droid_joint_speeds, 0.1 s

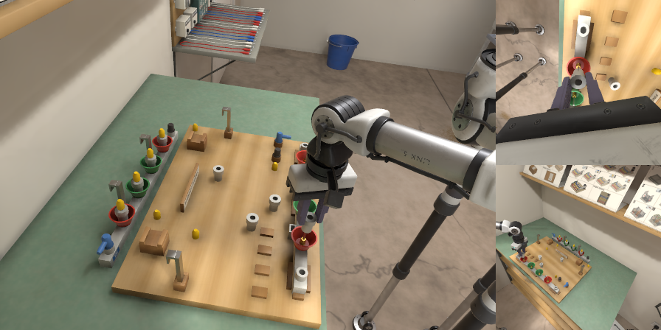R joints -94 105 90 136 80 79 -152, 539 141 140, 0 0 -100, 94 35 0, 26. Torso joints 653. Base. Camera 638 628 652, 5 -77 -64, -99 -14 9

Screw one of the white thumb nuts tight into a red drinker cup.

[0.08, -0.11, 0.31, 0.00, 0.29, -0.13, -0.11, 0.83, 0.000, 0.000, 0.000, 0.00]
